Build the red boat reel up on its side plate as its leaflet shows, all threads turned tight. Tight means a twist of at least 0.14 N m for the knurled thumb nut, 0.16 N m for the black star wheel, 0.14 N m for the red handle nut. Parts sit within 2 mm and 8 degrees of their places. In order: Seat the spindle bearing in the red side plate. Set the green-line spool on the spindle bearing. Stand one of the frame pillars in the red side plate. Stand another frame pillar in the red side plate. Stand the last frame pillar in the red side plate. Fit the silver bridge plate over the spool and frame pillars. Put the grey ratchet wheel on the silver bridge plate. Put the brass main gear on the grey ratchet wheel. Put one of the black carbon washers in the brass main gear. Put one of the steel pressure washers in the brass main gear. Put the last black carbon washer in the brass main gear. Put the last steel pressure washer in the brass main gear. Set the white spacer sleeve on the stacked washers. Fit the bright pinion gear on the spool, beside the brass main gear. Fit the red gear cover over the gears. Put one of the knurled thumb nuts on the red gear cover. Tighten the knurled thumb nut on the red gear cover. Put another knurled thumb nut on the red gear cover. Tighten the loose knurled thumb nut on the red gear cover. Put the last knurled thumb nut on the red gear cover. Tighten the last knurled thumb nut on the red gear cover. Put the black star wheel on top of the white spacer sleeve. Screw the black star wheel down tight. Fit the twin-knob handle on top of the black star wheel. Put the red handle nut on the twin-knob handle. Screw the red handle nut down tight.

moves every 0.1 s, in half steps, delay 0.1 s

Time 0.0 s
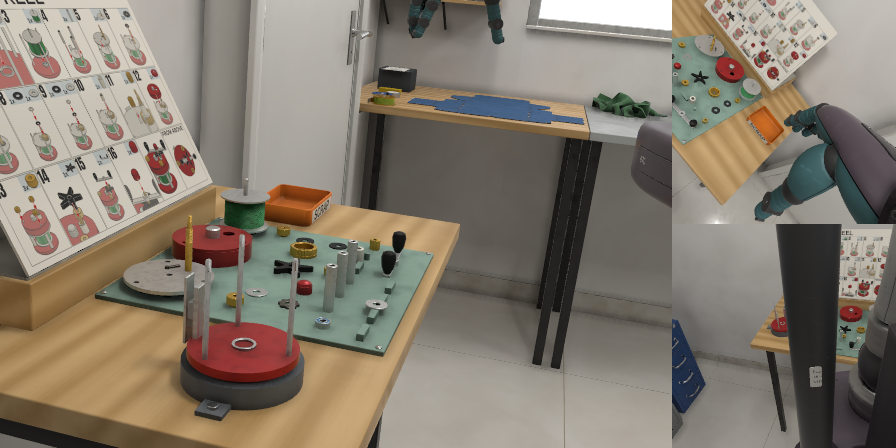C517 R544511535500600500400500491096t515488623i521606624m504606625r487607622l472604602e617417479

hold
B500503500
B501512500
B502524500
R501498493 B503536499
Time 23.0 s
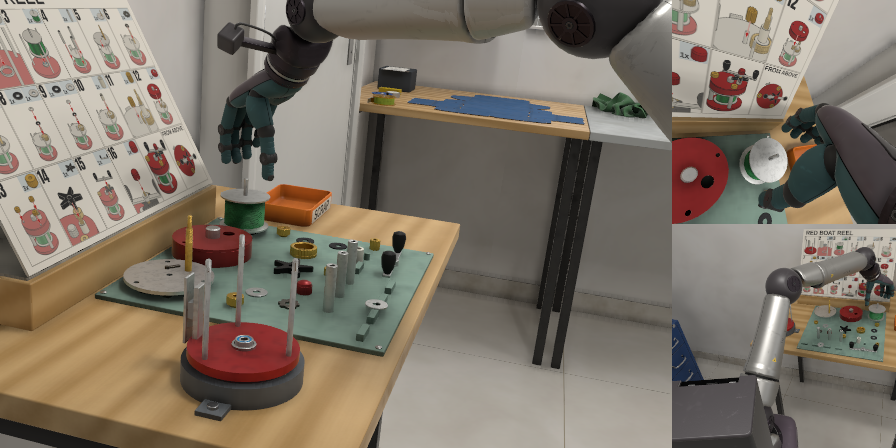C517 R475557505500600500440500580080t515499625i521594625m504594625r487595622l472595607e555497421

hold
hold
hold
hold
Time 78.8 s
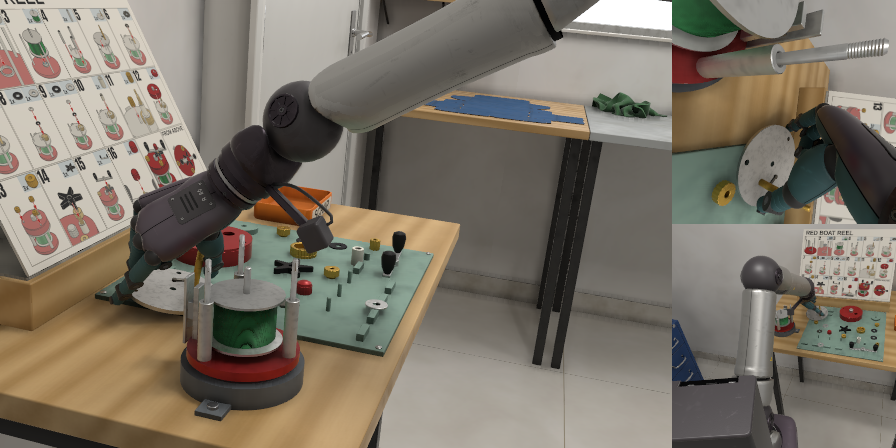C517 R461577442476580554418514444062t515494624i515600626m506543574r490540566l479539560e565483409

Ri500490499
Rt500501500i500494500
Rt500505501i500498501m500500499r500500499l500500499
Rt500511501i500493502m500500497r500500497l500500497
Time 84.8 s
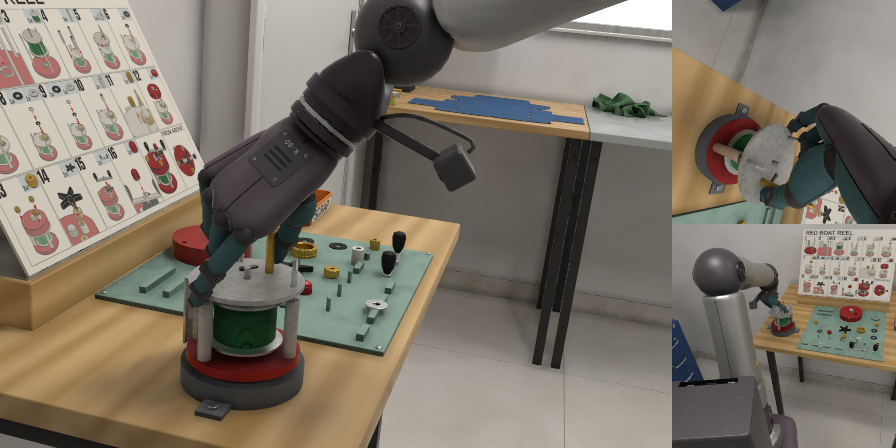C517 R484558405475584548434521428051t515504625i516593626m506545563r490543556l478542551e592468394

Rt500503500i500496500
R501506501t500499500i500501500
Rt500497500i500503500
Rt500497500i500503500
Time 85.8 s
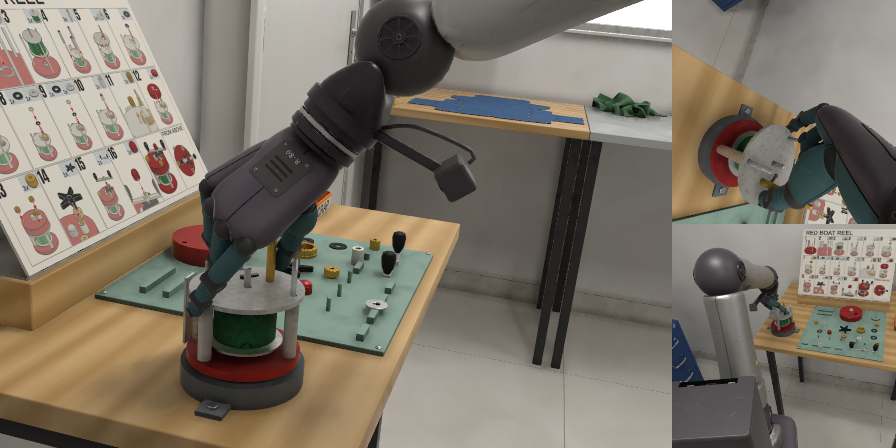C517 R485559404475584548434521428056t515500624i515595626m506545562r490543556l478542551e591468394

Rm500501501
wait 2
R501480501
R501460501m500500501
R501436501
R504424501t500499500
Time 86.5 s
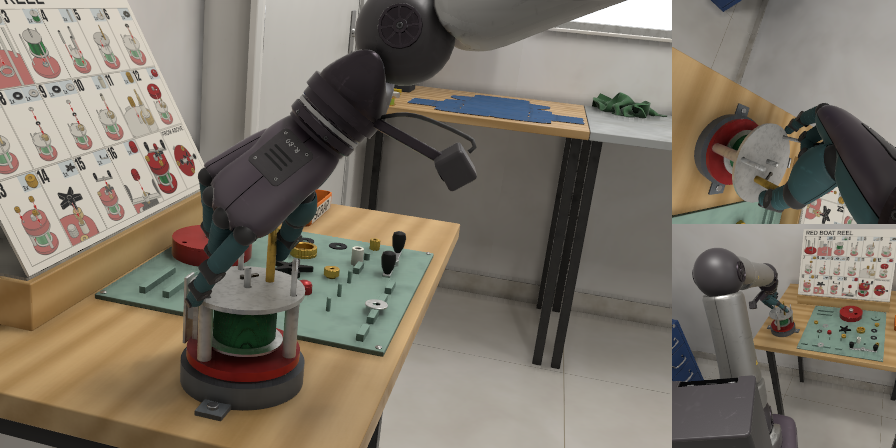C517 R485556404475584548434521428056t515500624i515595626m506546563r490543556l478542551e592467394

R503422503t500497500i500501500m500499504r500499502l500499501
R503432503t500496500i500502500m500498507r500498506l501498505
R501454501m500498508r500498504l500498504
R501474501m500499506r500498507l501499506
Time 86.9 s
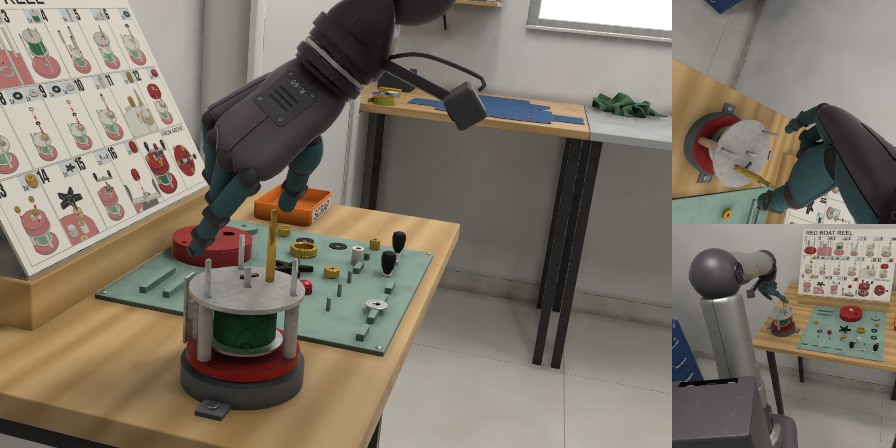C517 R485545405475584548434521428059t515496624i515597626m506544568r490542559l478540553e596466394

Rm500500504
Rr500499505l501499504
Rr500500502l500500502
Rm500500501
Ri500501500l500500501
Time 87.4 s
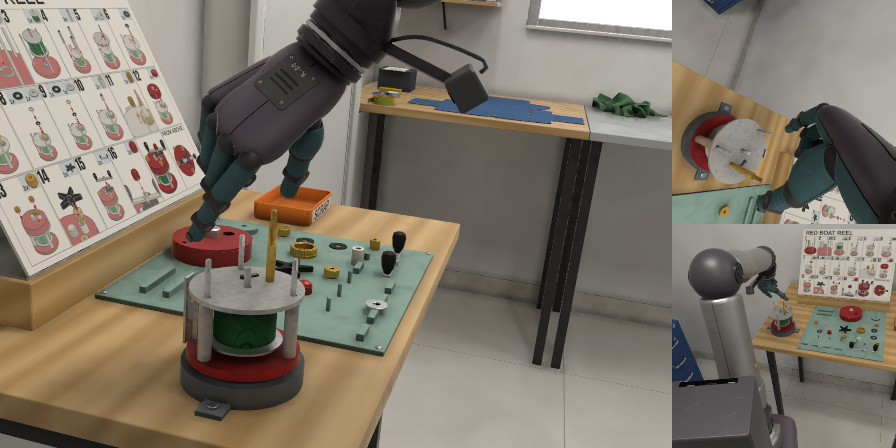C517 R485543405475584548434522428060t515496624i515597626m506543574r490540566l478539559e597466395

Rt500499500i500502500
Rt500497500i500504499
Rt500494499i500506498
Rt500494499i500506498
hold
Rt500498499
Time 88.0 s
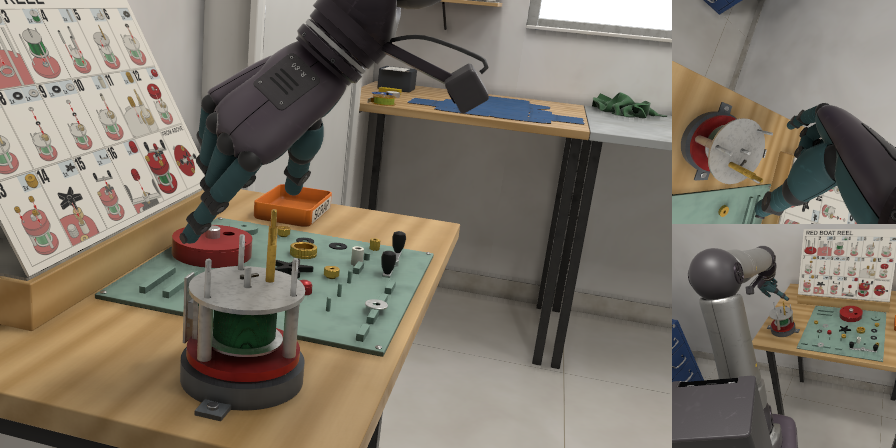C517 R485543405475584548434522428070t515489623i515605624m506543574r490540566l478539560e597466395

hold
Rt500499500
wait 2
R504500516494502497500t500515501i500485501
R506500531486506491500t500517501i500482498
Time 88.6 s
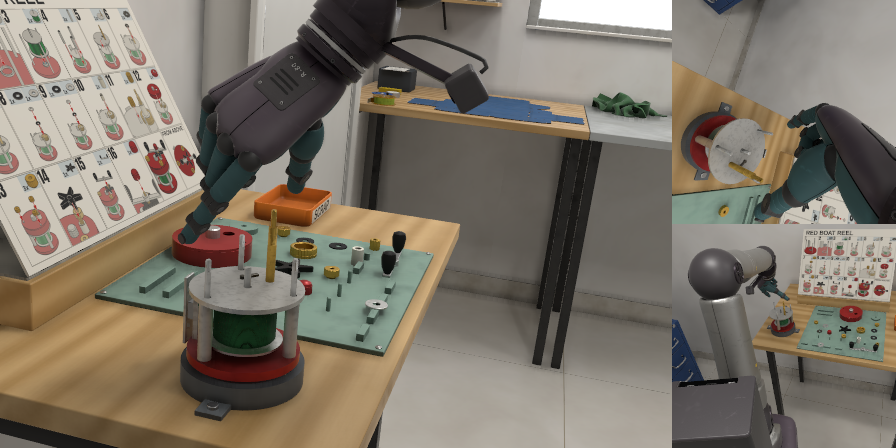C517 R485543405475584548434522428072t515488623i515605624m506543574r490540566l478539560e597466395

R510502552477512486500t500514498i500484495
R511504568469516483500t500509493i501486483
R514506579463518480500t501511485i501489485
R514508588459518479500t501510485i501490490
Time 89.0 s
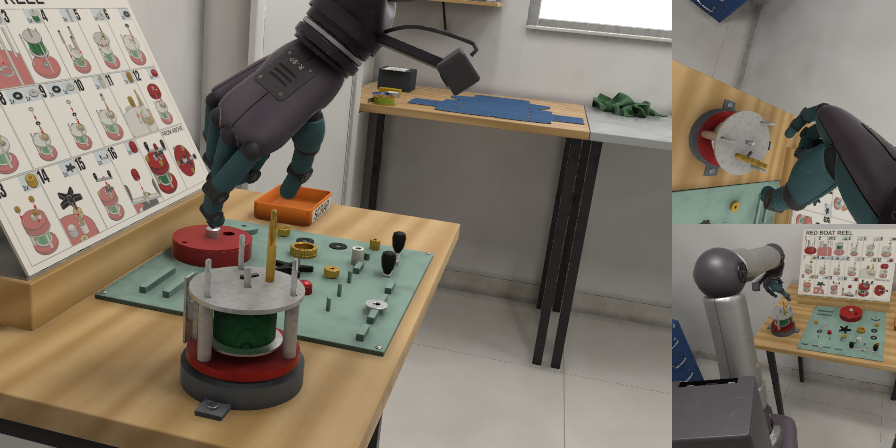C517 R486544410483590541432519430043t515506622i515583618m506543574r490540566l478539560e595467397

R515508592458520477500t501511489i500497497
R517510593456520479500t500505495i501495500
R518514595456520479500i500497500
R518524595455520480500i500499500
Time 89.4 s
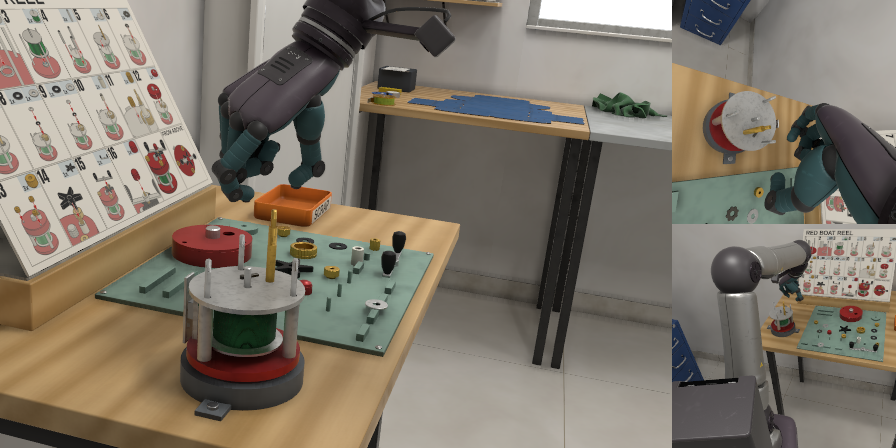C517 R489546423497598521426512434026t517518607i516574608m506543574r490540566l478539560e588469403

R518540595455520480500t500504499i500497499m500500499r500500499l501500499
R519562593455520483500t500501500i500499500m500500499r500500501l501500500
R517588585459520484500t500503500i501496499r500500499l500500499e433552572
R515610572465516487500i500501500m500500501r500500501l500500501
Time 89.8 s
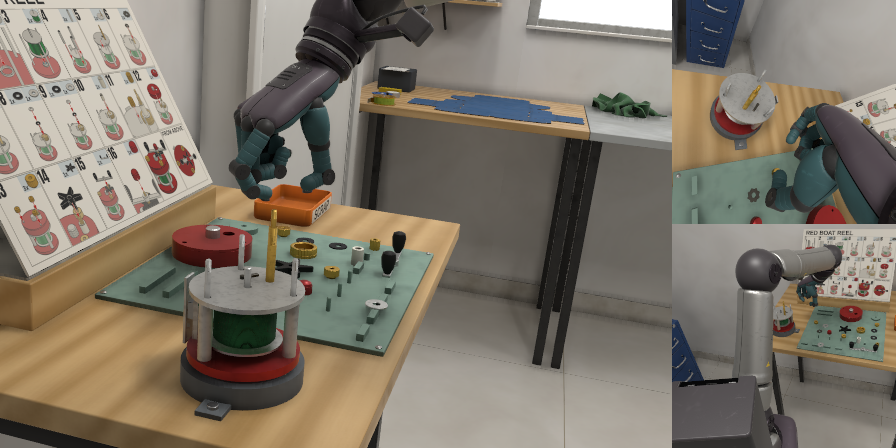C517 R492551436508600497420505440021t516521606i517571607m506543574r490540565l479539559e579474413

R513618552475512491500m500500501
R510614535483508494500
R507594518
R504570507496502499500
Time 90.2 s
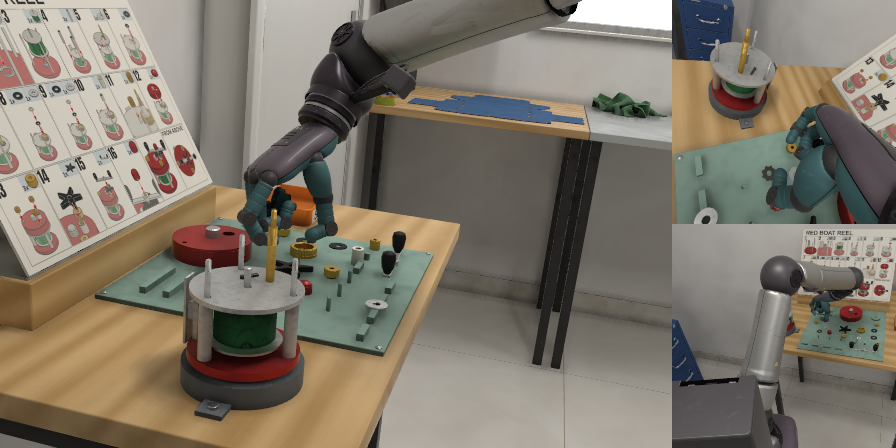C517 R494568445513597480416500445020t516522606i517571607m506543574r490540566l479539560e570482423

R503542503l500500499
hold
R503508500
hold
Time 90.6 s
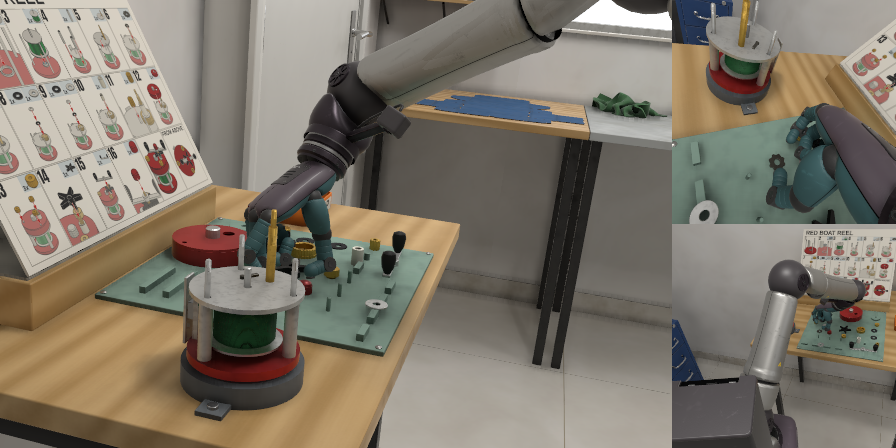C517 R494577446514597478416500446020t516523606i517571607m506543574r490540566l478539560e567486426

hold
hold
R501514499
R501530499
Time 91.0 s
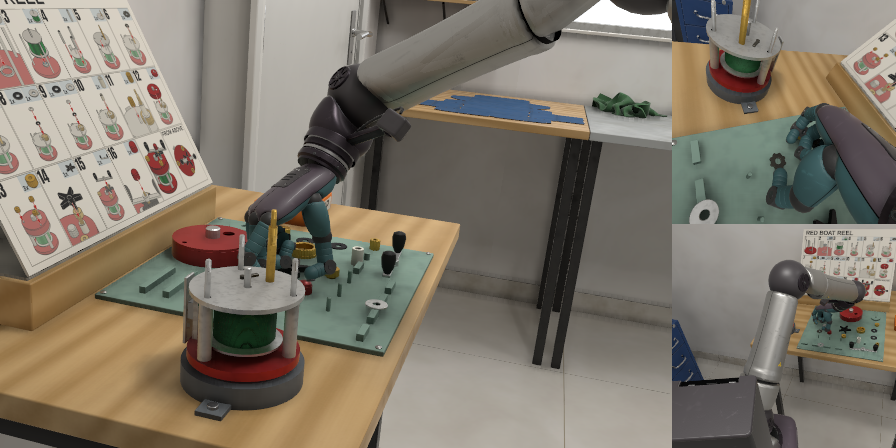C517 R494577446514597478416500446020t516523606i517571607m506543574r490540566l478539559e567486426

R500538497
R501534499
R501522499
R501512499
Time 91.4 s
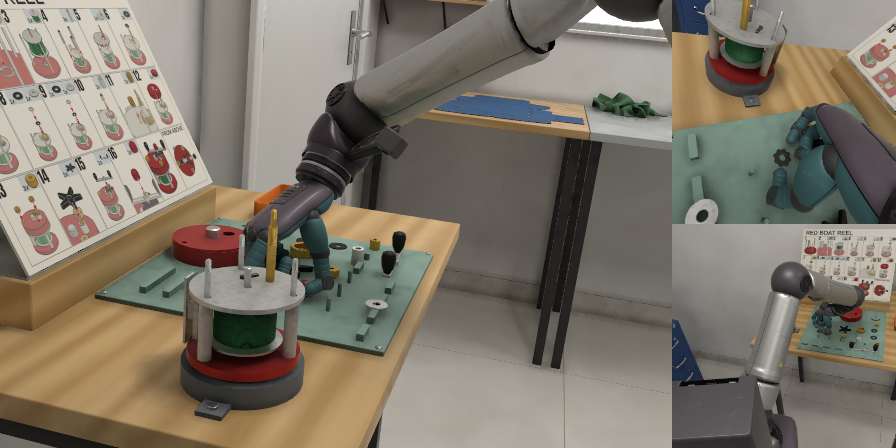C517 R494583446514597478416500446020t516523606i517571607m506543574r490540566l478539559e566488427

R501504499
Rt501505500i500496500
hold
Ri501496500
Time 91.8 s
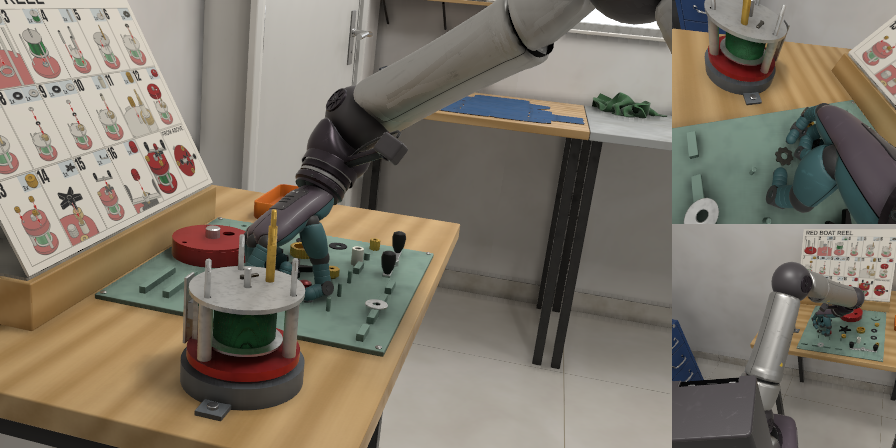C517 R494584446514597478416500446017t517524606i517570607m506543574r490540566l478539559e565488427

Ri500496500
Ri500496500
Rt500501500i500496500
Rt500503500i500496500
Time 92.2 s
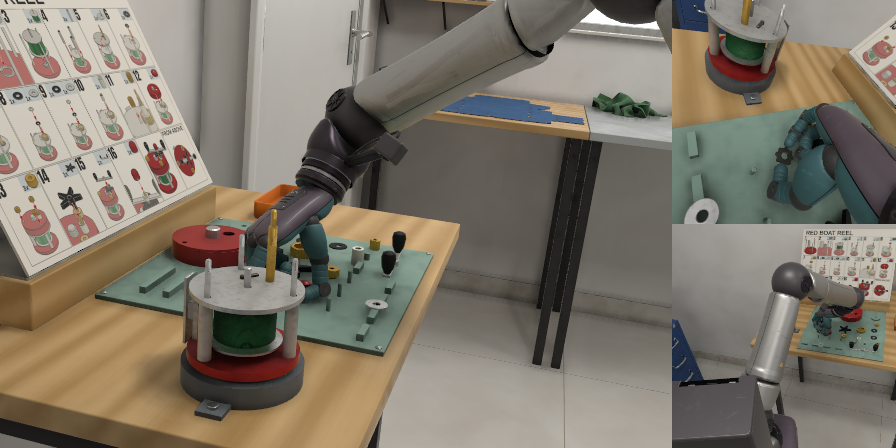C517 R494584446514597478416500446012t517527606i518565607m506543574r490540566l478539559e565488427

Rt500504500i500496500
Ri500496500
Rt500501499i500499499r500500499
Rt500503498i501496498m500500497r500500497l501501498
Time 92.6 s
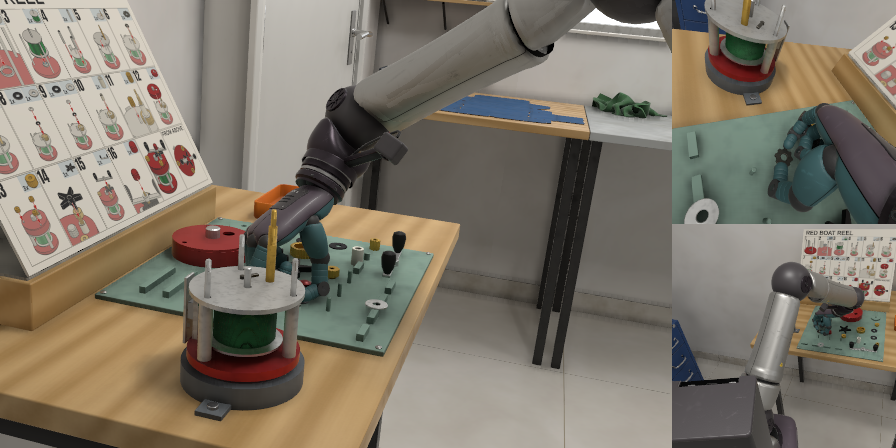C517 R494584446514597478416500446010t517529607i518563608m506543574r490540566l478539559e565488427

hold
Rt500504499m500500497r500500497l501500497
Rm500500497r500500497l500500498
Rm500500497r500500497l500500498
Rm500500497r500500497l500500498
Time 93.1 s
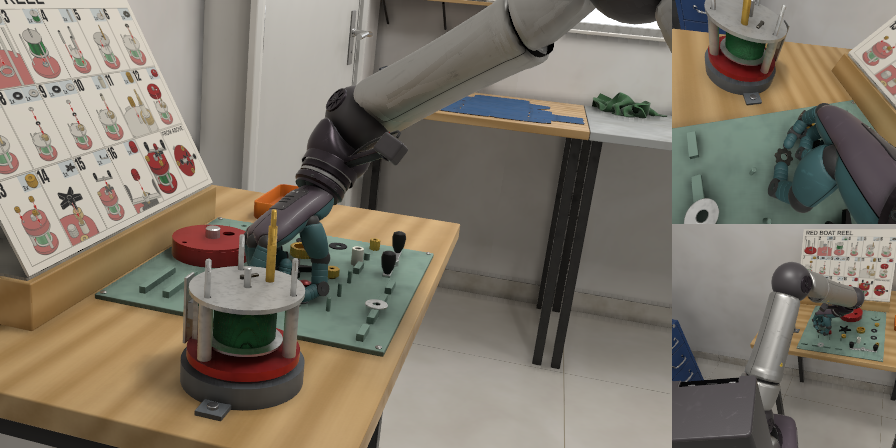C517 R494584446514597478416500446009t517529607i518563608m506543571r490540563l479539556e565488427

hold
Rm500500497r500501498l500501498
hold
hold
R501494499m500501498r500501498l500501499
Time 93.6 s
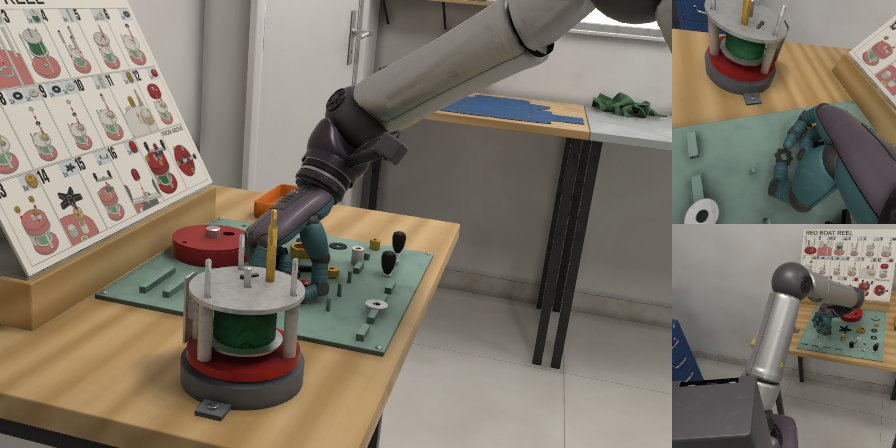C517 R494584446514597478416500446009t517529607i518563608m506544566r490541559l478541553e565488427

R501484499
R501468499500502500500
R501452496500508500500t500503498r500501500
R501440490500518500500t500502498i500497499m500500501l501499501
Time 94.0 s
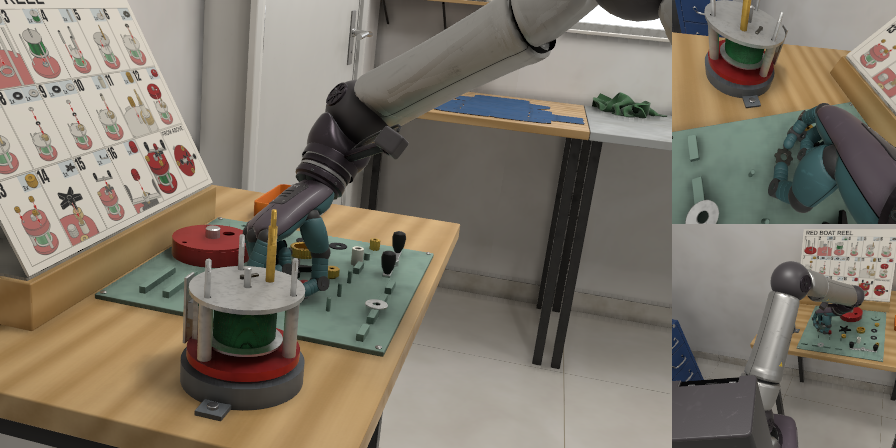C517 R494581446514597478415500447010t517529607i518563608m506545564r490541557l478541552e566487427

R501434482500530500500m500500502r500500502e536458456
R502432476500540500500m500499503l501499502
R502436470500548500500t500501499
R500442469500552500500
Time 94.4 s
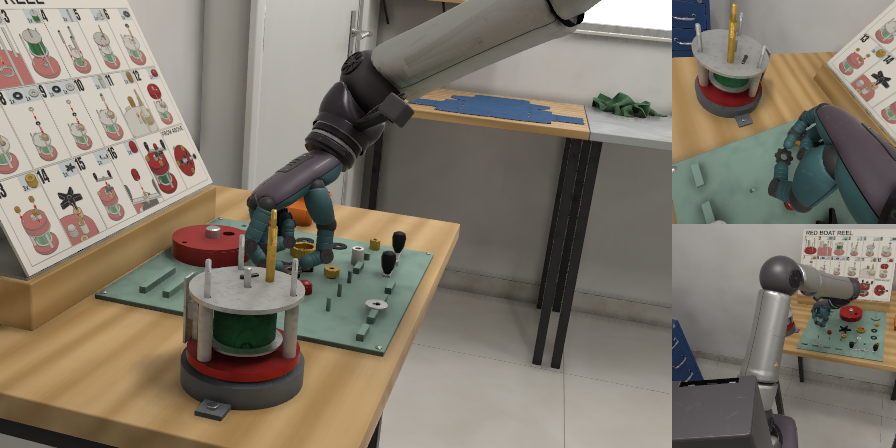C517 R494572443510597476408500460009t517530606i518564608m506544567r490541559l479540554e571482421

R502448467500554500500
R502454467500554500500
R502456467500554500500
R502460467500554500500t500502499i501496498r500500501
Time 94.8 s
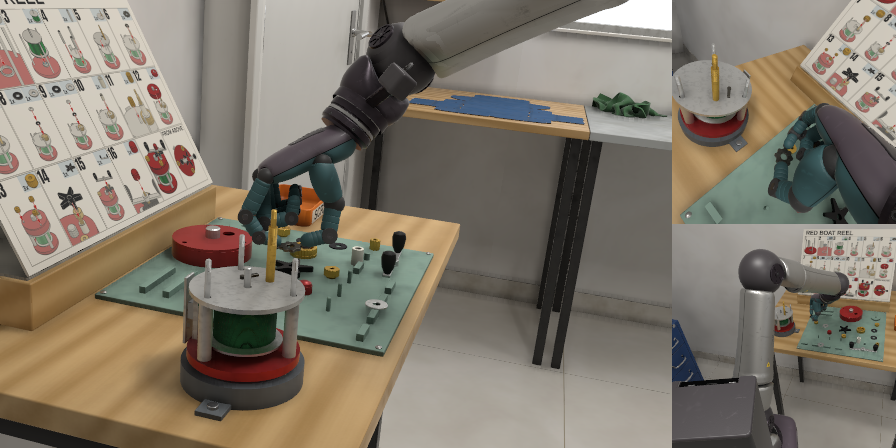C517 R493564438504597474401500488009t518530606i518564608m506544567r490542560l479540554e579474412

R500460469501556501500r499500500
R502462467501554501500i501495498m500501499l500500499
R500462469500554503500t500503498r500501498
R502464467499554501500m500501498l500501498
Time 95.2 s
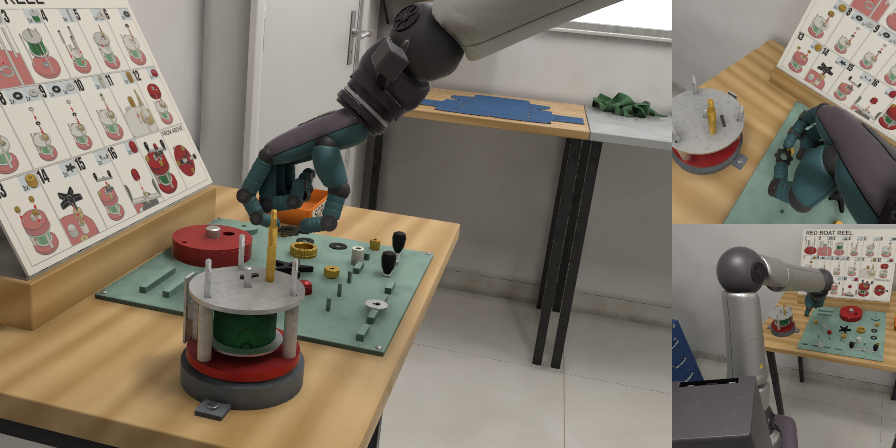C517 R493558433496597475401500517009t518529607i518563608m506544567r490541560l479540554e588469404

R500466466500554500500r500501498
R500468466500556500500
R499468467500556500500
R499468467500556500500
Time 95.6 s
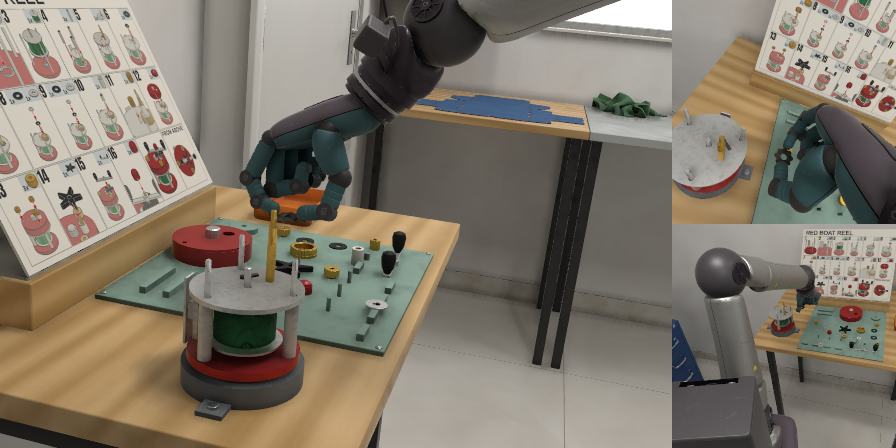C517 R492553428489597477411501545010t518530607i518563608m506545565r490542558l478541553e595466397

R499468467501554501500e517504427
R499468467501554501500
R500470466501556501500
R499470465500556500500
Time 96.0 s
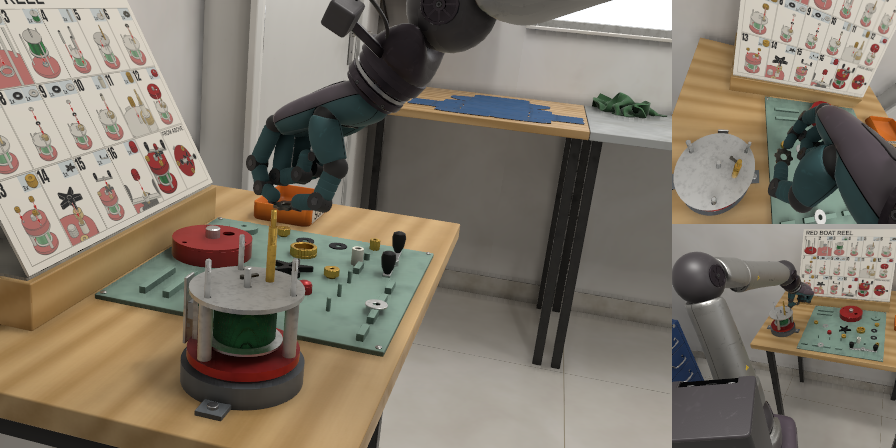C517 R492549424483597481427500568010t518530607i518563608m506545565r490542558l478541553e598467386

R499470465500556500500
R499472465501556501500
R500474466501556501500
R500478466501554501500
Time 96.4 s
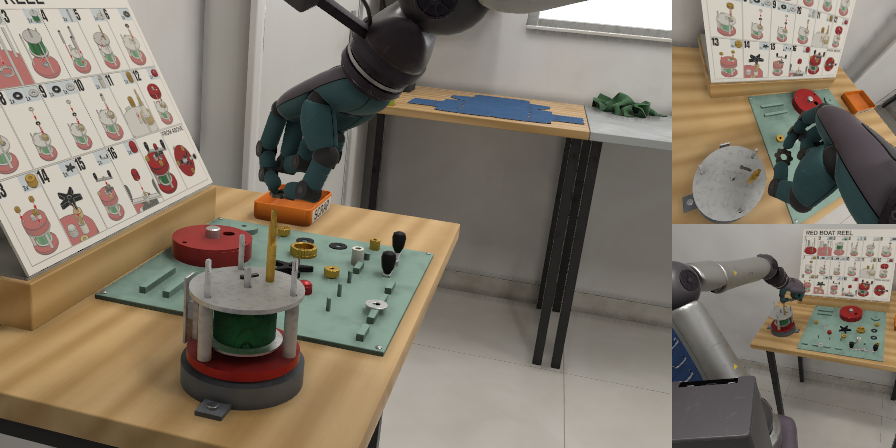C517 R491545419478597487450500587010t518530607i518563608m506545565r490542558l478541553e598470372

R499482467499554501500
R499490470499550501500
R499498473500544500500
R500508480500534500500m500500499
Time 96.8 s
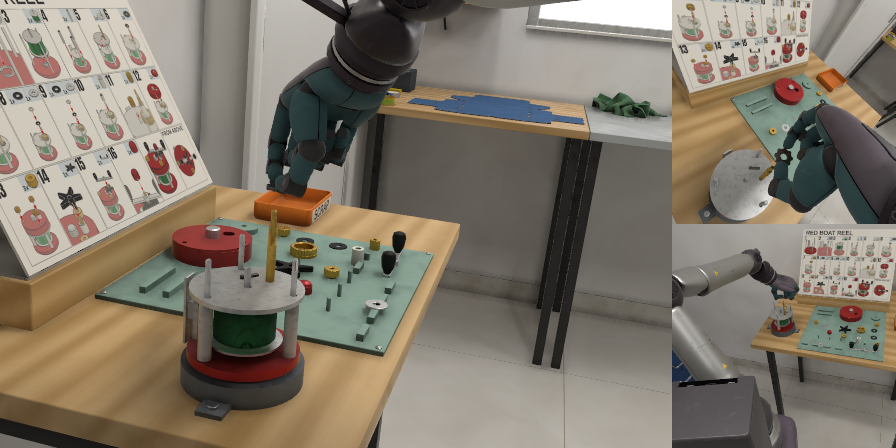C517 R491542414475597494476500597010t518530607i518563608m506545565r490542558l478541553e594477359

R500516486500524500500t500501499i500497499m500499500r500500501
R501514493500514500500m500499502r500499502l500499501
hold
Ri501496498m500500502l501499502
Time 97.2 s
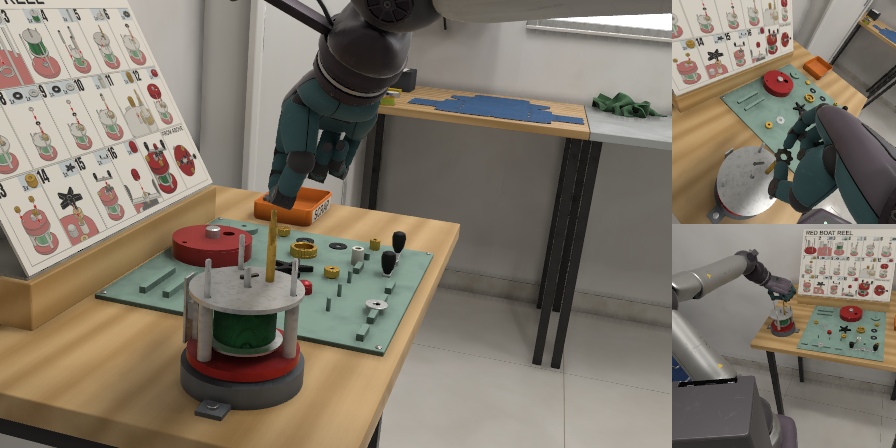C517 R490544411474597498489500599009t518530607i518564608m506544566r490542559l478541553e591482352

hold
hold
hold
hold
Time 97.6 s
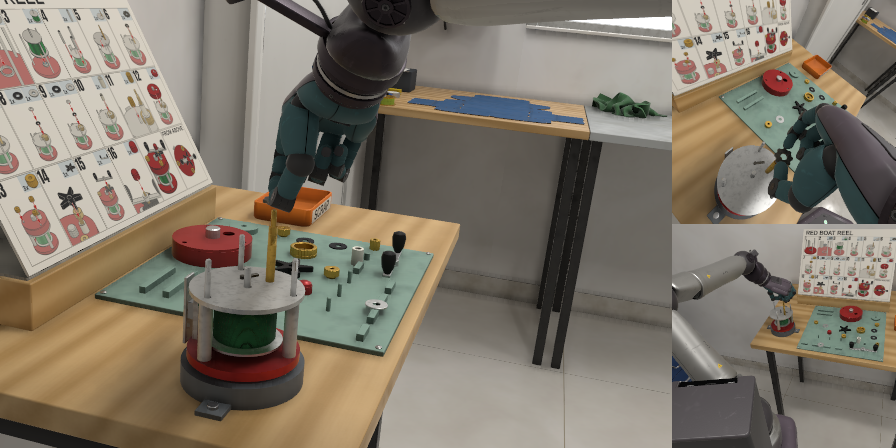C517 R490544411474597498490500599009t518529607i518563608m506544567r490541560l479540554e591483352

R500500503
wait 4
R503500503
R501502501
R501506501
R501510501
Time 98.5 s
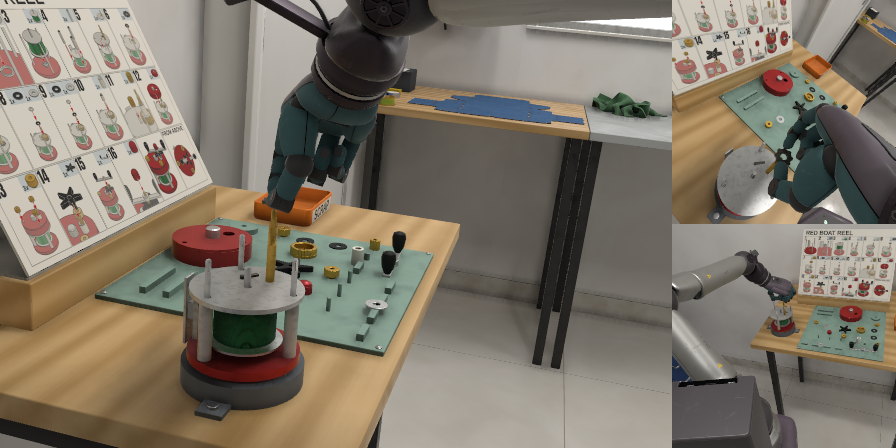C517 R490545411474597498490500599009t518529607i518563608m506544567r490541560l479540554e590483352

R501512501
R501514501
R501514501
R503514503
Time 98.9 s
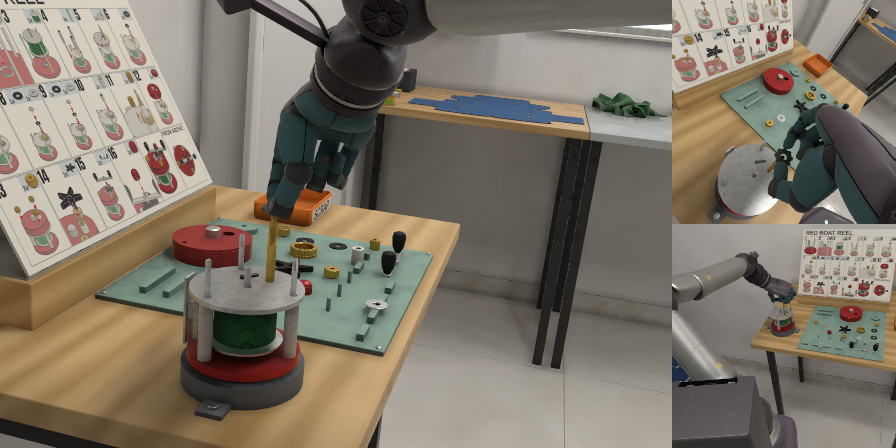C517 R490546411474597498490500599009t518529607i518563608m506544567r490541560l479540554e590484352

R503514503
R503512503
R501512501
R500512503
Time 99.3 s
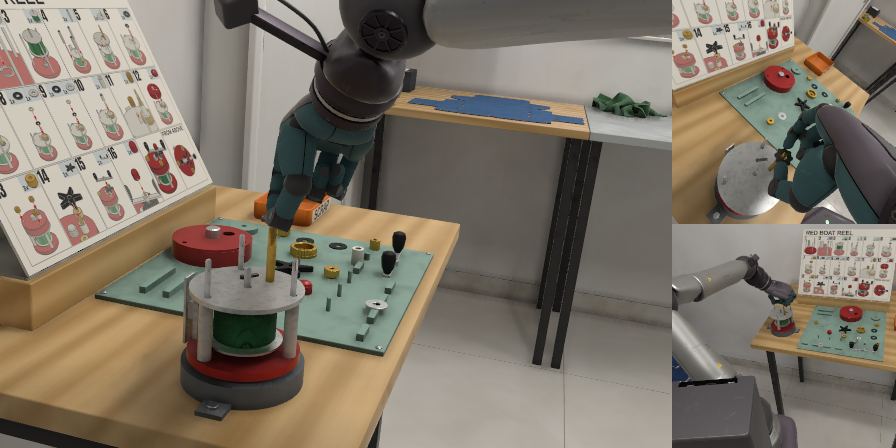C517 R490549411474597498490500599009t518529607i518563608m506544567r490541560l479540554e590484351

R500512503
hold
hold
hold
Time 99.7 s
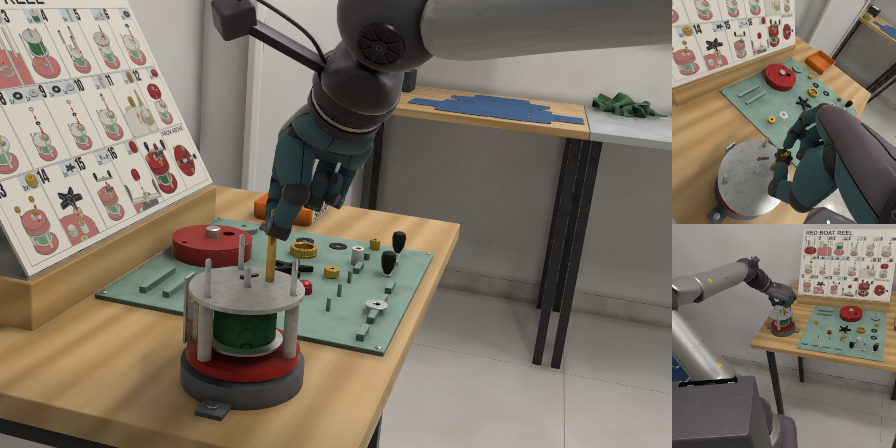C517 R490551411474597498490500599009t518529607i518563608m506544567r490541560l479540554e589485351

hold
R503510503
R503522503
R501534501
R501540501
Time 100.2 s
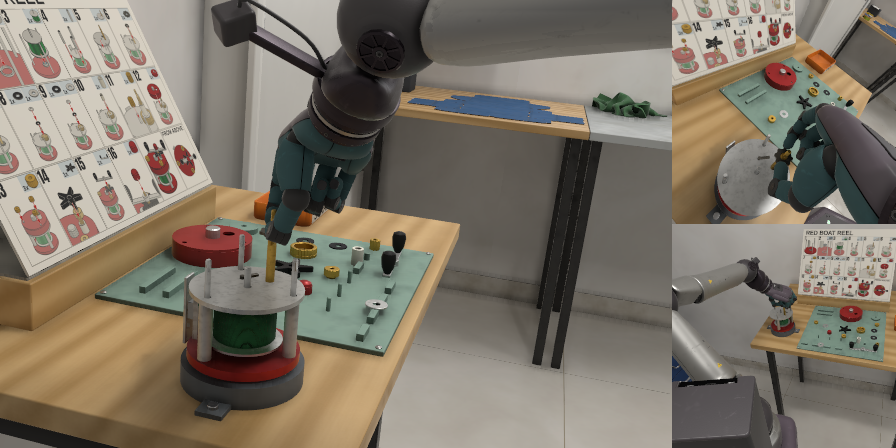C517 R490552411474597498490500599009t518529607i518563608m506544567r490541560l479540554e589485350

R501542501
R503540503
R503536503
R501530501i500497499
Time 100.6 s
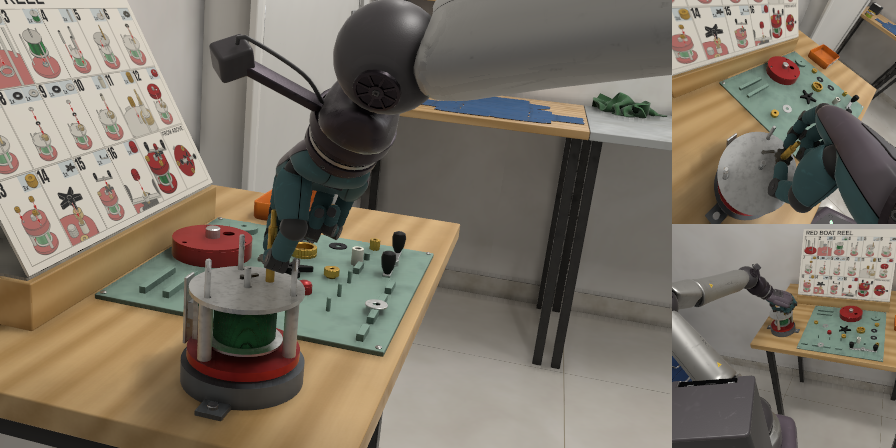C517 R490559411474597498490500599009t518529607i518563608m506544567r490541560l479540554e587487349

R501522501t500501500i500499500
Rt500499500i500501500
Rt500496500i500503500
Rt500494501i500506500
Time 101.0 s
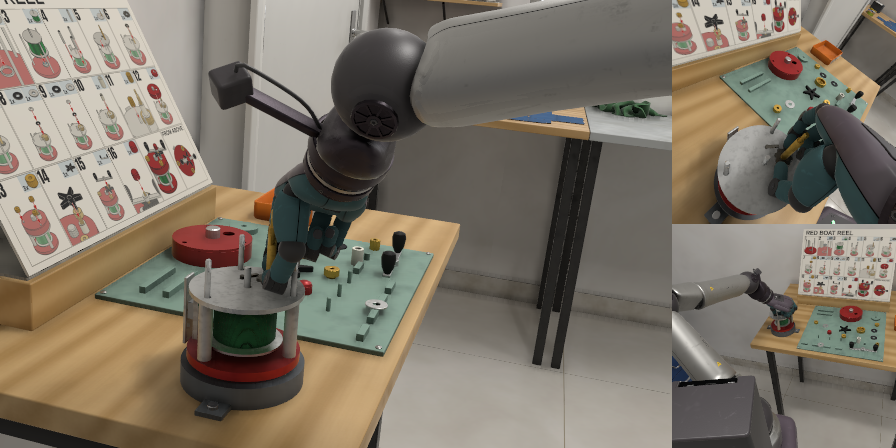C517 R490563411474597498490500599010t518529607i518563608m506544567r490541560l479540554e586488348

Rt499495501i499506500m500500503r500500502l500500502
Rt499497500i499503500m500500505r500498503l500500503
Rm500500505r500498503
Rm500500504r500499503
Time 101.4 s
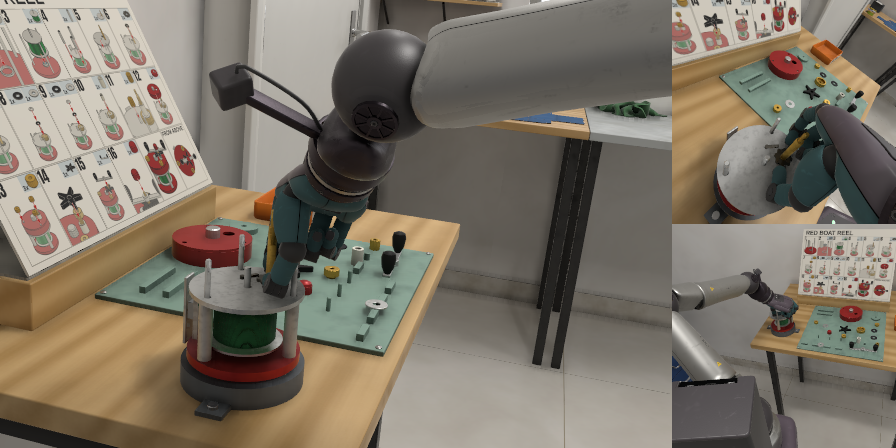C517 R490563411474597498490500599018t517524607i517570608m506544570r490541562l479540556e586488348

Rl500500502
Rr500500502
Rr500500502
Ri500500499l500499501
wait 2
R501474501t499500500
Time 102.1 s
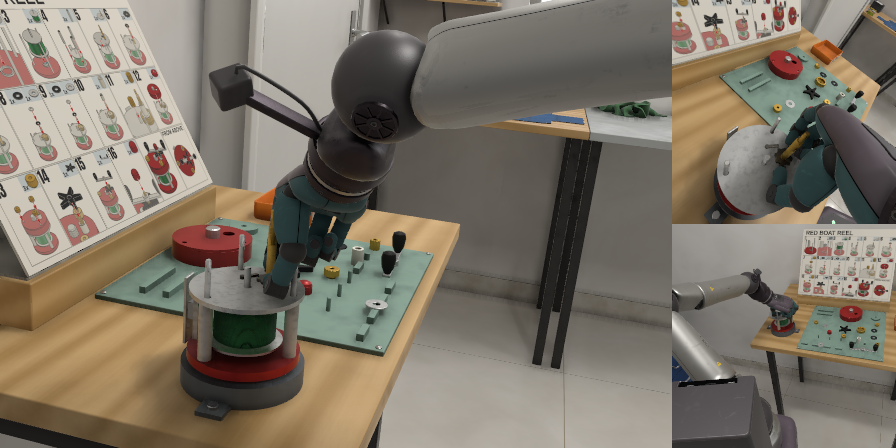C517 R490563411474597498490500599018t517524606i517569607m506544574r490540566l478539560e586488348

R501446501t498494500i499507500
R501408504t498492500
R503384511t500494500i499506500
R504370530
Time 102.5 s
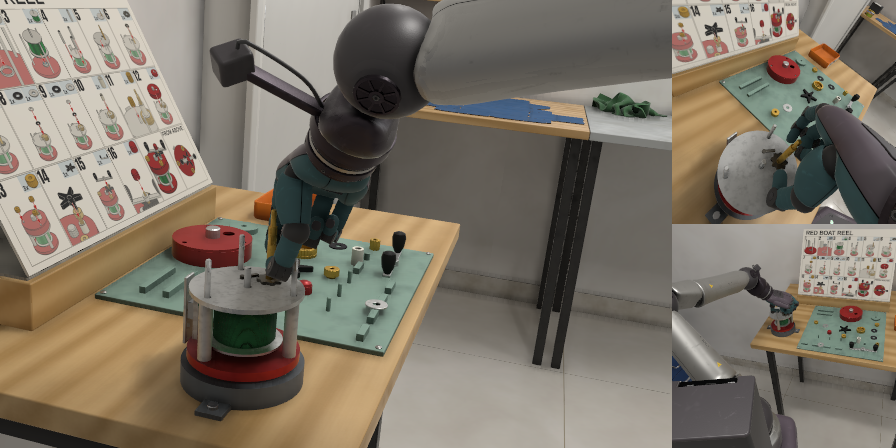C517 R490557411474597498490500599025t515519606i516574607m506544574r490540566l478539560e587486350

R505374554499496501500
R508406591499494501500
R511448622499490501500
R512496640500490503500
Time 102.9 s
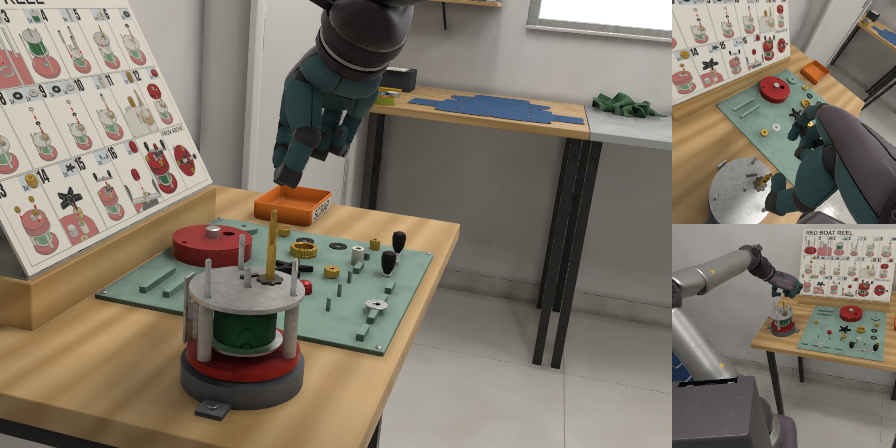C517 R490538417474596497488500599028t516517607i516577607m506544574r490540566l478539560e591480357

R512532643500490503500
R512558640500490503500
R512574637500490503500
R512584634499490504500
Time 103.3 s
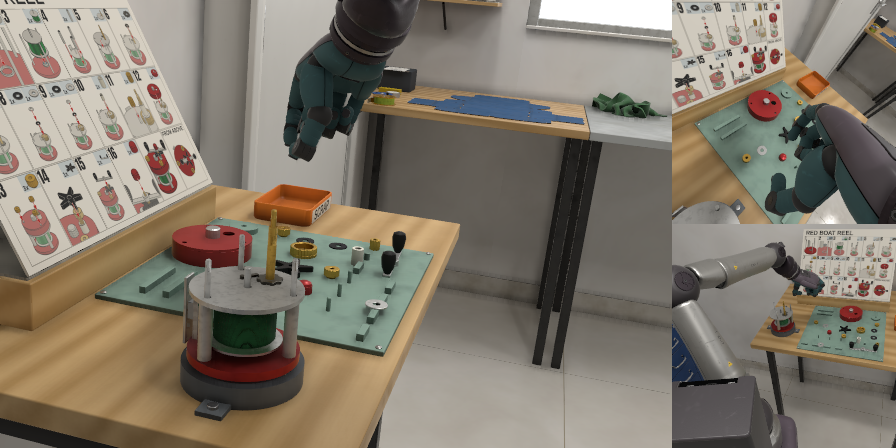C517 R492540438474596495483500599028t516517607i516577607m506544574r490540566l478539560e587476368

R514590630499490504500
R512592629500490506500
R512594629501490504500
R512594629501492504500
